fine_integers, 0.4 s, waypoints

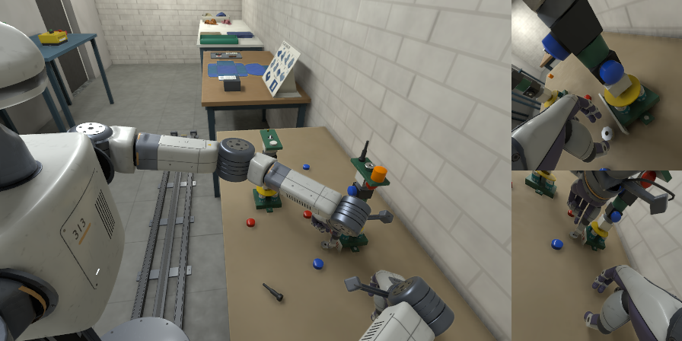R 705 -99 46, 0 0 -100, 50 86 0, 44, tips 15 17 124, 24 76 125, 6 76 126, -10 40 66, -22 39 60. L 670 113 50, 0 0 -100, -11 -99 0, 43, tips 15 -18 125, 24 -76 125, 7 -76 125, -10 -40 66, -22 -39 60. Base. Camera 354 -366 669, 15 80 -59, 99 -16 3
70515,-9903,4632,-8193,-30303,29,4391,1504,1735,12400,2362,7627,12508,625,7625,12556,-1007,4041,6618,-2168,3889,5980,66992,11263,4955,31351,-1717,-5,4264,1502,-1796,12462,2373,-7567,12529,657,-7553,12523,-972,-4030,6625,-2155,-3888,5993,0,0,0

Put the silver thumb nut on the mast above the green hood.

70529,-9903,4689,-8194,-30307,24,4372,1517,1712,12402,2358,7593,12516,622,7640,12561,-1008,4042,6627,-2147,3890,5987,66919,11210,3408,31388,-1711,95,4227,1523,-1837,12467,2371,-7530,12580,655,-7512,12569,-977,-3959,6572,-2137,-3888,6000,2,18,0
